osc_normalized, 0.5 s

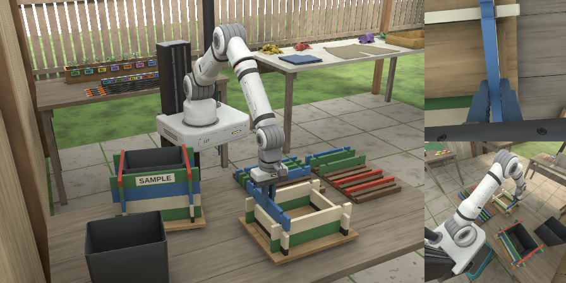R 649 -113 160, 0 0 -100, -18 -98 0, 11. Base. Camera 1488 -856 880, -77 49 -41, 55 83 -3

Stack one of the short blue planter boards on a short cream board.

[-0.002, 0.000, -0.104, 0.000, 0.000, 0.000, 0.99, 0.000, 0.000, 0.000]
